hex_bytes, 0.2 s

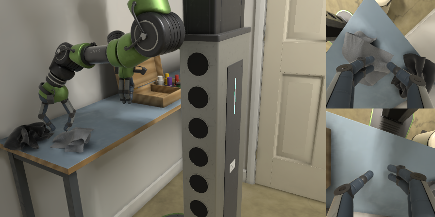R -157 359 1169, -1 100 -4, -20 -4 -98, 31, tips 0 -25 146, 12 23 146, -12 23 147. L -360 369 923, 0 100 0, -99 0 -12, 27, tips 0 23 146, 12 -22 147, -12 -21 147. Base. Camera 443, -1 33 94, 100 4 0

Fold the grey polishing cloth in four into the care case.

74A88782A84280C76FC0780080080080080080080080080080B83D8697E980F946C81800800800800800800800800800800800800
